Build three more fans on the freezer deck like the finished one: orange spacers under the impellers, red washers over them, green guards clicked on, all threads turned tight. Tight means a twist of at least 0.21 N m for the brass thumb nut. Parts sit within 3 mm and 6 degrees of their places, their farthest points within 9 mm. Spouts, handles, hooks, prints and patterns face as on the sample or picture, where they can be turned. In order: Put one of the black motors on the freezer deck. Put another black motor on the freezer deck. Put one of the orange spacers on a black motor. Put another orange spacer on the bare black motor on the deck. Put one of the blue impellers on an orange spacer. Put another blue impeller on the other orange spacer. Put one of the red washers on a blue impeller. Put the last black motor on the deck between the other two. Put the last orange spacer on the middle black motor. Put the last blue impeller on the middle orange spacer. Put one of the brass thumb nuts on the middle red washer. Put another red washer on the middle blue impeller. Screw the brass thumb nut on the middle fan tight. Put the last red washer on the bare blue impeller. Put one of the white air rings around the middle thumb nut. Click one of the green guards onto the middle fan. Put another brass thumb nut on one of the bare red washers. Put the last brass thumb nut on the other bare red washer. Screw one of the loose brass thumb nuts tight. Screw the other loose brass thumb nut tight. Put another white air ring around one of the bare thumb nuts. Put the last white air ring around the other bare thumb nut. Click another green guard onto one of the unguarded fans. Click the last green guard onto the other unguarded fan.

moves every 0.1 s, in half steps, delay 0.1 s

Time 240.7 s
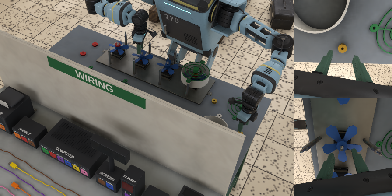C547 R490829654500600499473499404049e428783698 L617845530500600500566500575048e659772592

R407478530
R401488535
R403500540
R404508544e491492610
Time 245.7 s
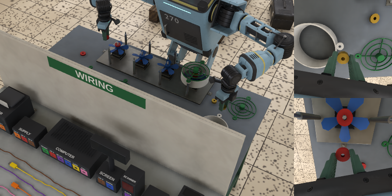C547 R443830684500600502473502404031e425777759 L593833554500600499574501568027e660770593

R581470446504500499500 L427470572
R582476444504500499500 L427472572
R585482447 L427476574
R586488449501500499500e503496387 L427478574e444468470
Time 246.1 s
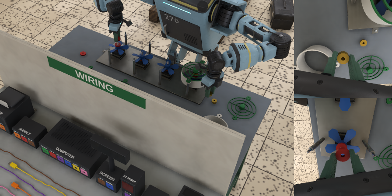C547 R461824671501600505473505404031e421778737 L577827569500600499574501568027e653766588

R588490450503500500500e512494381 L427478574
R591494450504500499500e520496382 L426476573500500500500
R589498454503500497500 L426480573
R580498460 L426482573
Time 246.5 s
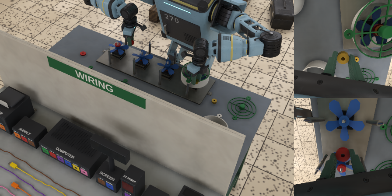C547 R481822660501600508473508404031e423777711 L561822586500600499574501568027e639759582

R566500468501500499500 L427494574
R544500480 L426508573e399480483
R526500489 L430524569e400488487
R510500496 L442540558e410504492
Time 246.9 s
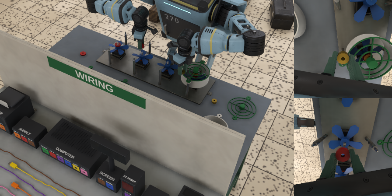C547 R493822654502600509473509404031e429778694 L545822602500600499574500568027e618753577

L458546543
L477540525
L488524511
L496510504
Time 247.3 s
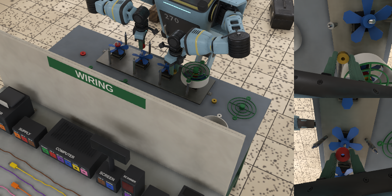C547 R494822654502600509473509404031e430778693 L537831610500600499574500568027e603755575

hold
L500500500
hold
R500504500
R500514500
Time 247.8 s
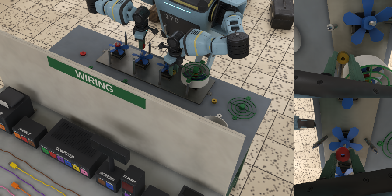C547 R494822654502600508473509404031e430778693 L536832610500600499574501568027e601756575

R499526499
R499532499
R500532500
R500528500
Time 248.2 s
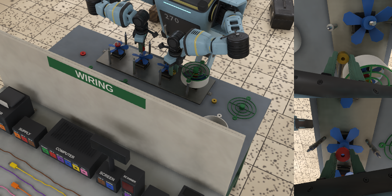C547 R494828654502600509473509404031e430781693 L536832610500600499574501568027e601756575

R500524500
R500524500
R500522497
R500518497
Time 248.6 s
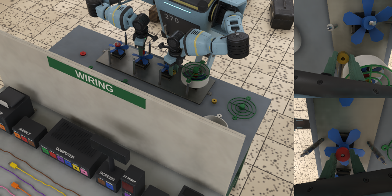C547 R494833654502600509473509404031e430784694 L536832610500600499574501568027e601756575

R500516500496500501500
R500514500486500502500
R501510501482500504500
hold
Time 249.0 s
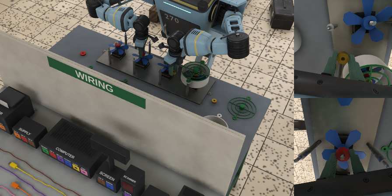C547 R494837653501600502473502404031e430786695 L536832610500600499574501568027e601756575

hold
R500502500
hold
R500502500500500500515
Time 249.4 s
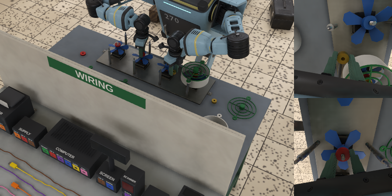C547 R494837654500600499473499404031e429786696 L536832610500600499574501568027e601756575

hold
hold
hold
R500494500
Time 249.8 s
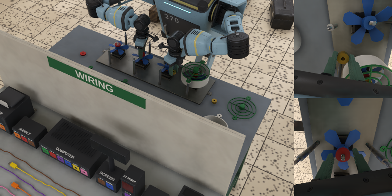C547 R494837654500600499473500404046e429787696 L536832610500600499574501568027e601756575

R499484499
R493470501500500500508 L497496503
R481454507e487464515 L491488508
R460446513 L481476521
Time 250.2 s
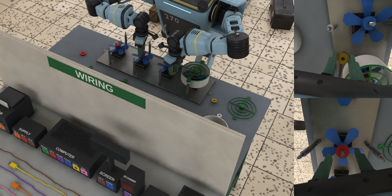C547 R493832654500600499473500404054e429785696 L536831610500600499574501568027e601756575

R432448521 L464458537
R410456527 L448450552e432460521
R402468530 L434456567
R399480530 L427468574
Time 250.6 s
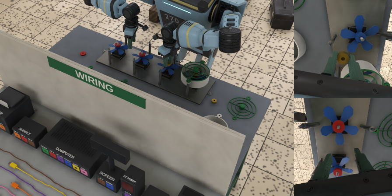C547 R477822659500600499473499404054e423777710 L527822619500600499574501568027e592751578

R397492531 L424480577
R397504531 L423490578
R397512531 L423498581e401498552
R399520530 L424504580e406496561
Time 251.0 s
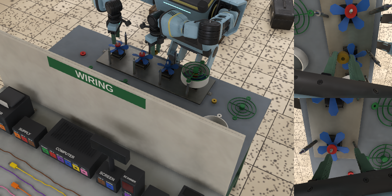C547 R455821666500600500473500404054e421776732 L510818637500600499574501568027e569748586

R400528528 L429506573
R402534527 L440506559
R404544527 L461510540
R407546527499500501500 L477504522
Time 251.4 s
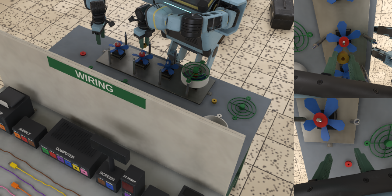C547 R433827672500600500473500404054e422777747 L496820651500600499574501568027e551748599

R410550527 L491502508
R414552526 L499500501
R422550522
R434544518
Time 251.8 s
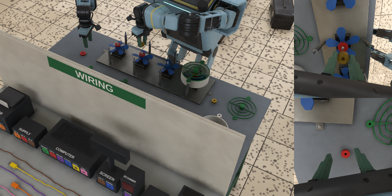C547 R413838678500600499473499404054e424779754 L494820653500600499574501568027e548749602

R456530511
R476518506
hold
hold
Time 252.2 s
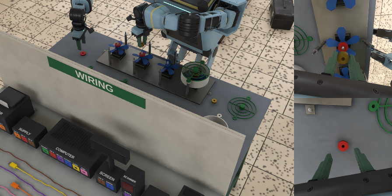C547 R404844681500600499473499404054e424781755 L494820653500600499574501568027e548749602

R500500500
hold
L500506500
L500522500
L500534500
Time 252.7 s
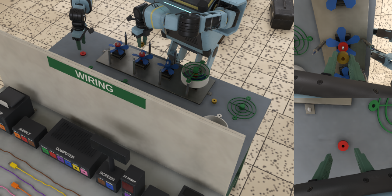C547 R404844681499600499473499404054e424781755 L494821653500600499574501568027e548749602

L500536500
L500534500
L501528501
L500522500
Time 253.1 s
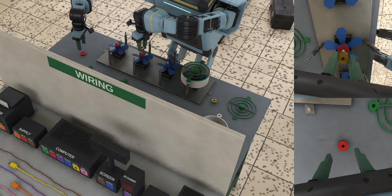C547 R404844681499600499473499404054e424781755 L494828653500600499574501568027e547753602

L500518500
L500514500
L500510500
L500508500
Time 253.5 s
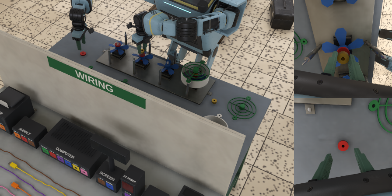C547 R405844681499600499473499404054e424781755 L494833653500600499574501568027e546756602

hold
hold
R500500500 L500502500500540500500
L500502500500582500500
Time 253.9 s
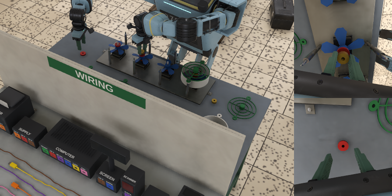C547 R405844681499600499473499404054e424781755 L494833653500600499574501568027e546756602

L500502500500598500500
L499502501500600500500e499508499
Re499494499 L499502501500602500500
L500502500500602500500
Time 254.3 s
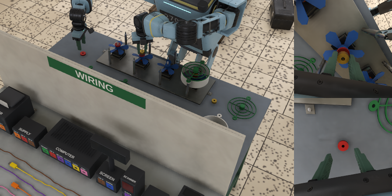C547 R405844681499600499473499404054e424781755 L494833653499600499600501508027e546759601

L500502500500600500500
L501502501500600500500
L501502501500600500500
L501502501500600500500
